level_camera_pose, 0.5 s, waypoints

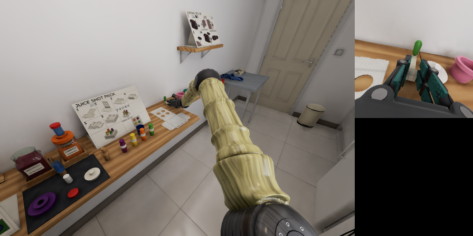R -68 588 1117, -55 38 75, 81 0 59, 23. Base. Head -39 34. Camera 636, 0 56 83, 100 0 0
R483647529445538575581500559023 B500500500 E500500

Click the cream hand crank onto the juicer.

R484630515445538575581500559001
